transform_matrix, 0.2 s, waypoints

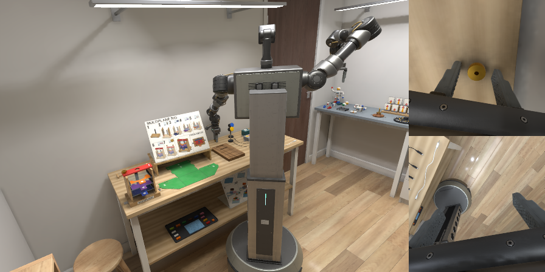R 426 -469 533, 0 0 -100, 0 -100 0, 110. L 583 407 17, -1 1 -100, 91 42 0, 50. Base. Camera -1318 68 840, 90 21 -37, 20 -98 -8
right matrix: 1.000 -0.001 0.000 0.426 -0.001 -1.000 0.002 -0.469 0.000 -0.002 -1.000 0.533; gripper: 0.110
left matrix: -0.421 0.907 -0.008 0.583 0.907 0.421 0.006 0.407 0.009 -0.005 -1.000 0.017; gripper: 0.050
base: 0.000 0.000 0.000

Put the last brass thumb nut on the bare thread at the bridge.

right matrix: 1.000 -0.001 0.000 0.426 -0.001 -1.000 0.001 -0.468 0.000 -0.001 -1.000 0.533
left matrix: -0.421 0.907 -0.008 0.583 0.907 0.421 0.006 0.407 0.008 -0.005 -1.000 0.017; gripper: 0.010
